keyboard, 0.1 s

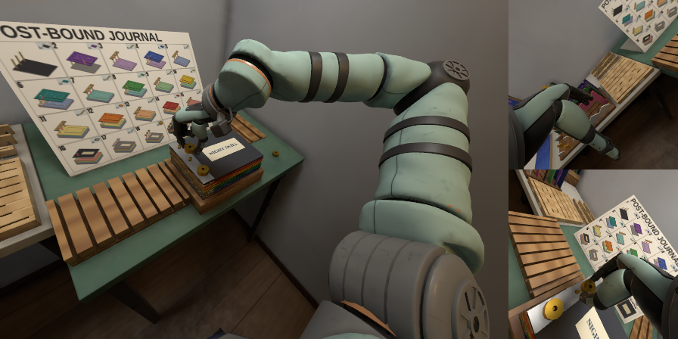R -79 271 313, 0 100 0, -93 0 37, 10, tips 13 24 104, 12 56 105, 5 38 53. L -385 177 -74, 0 100 0, 68 0 -73, 81, tips 13 10 103, 18 -89 104, 3 -90 105. Base. Head -44 32. Camera 410, 16 69 71, 97 -22 0

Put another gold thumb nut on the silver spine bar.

R> x10
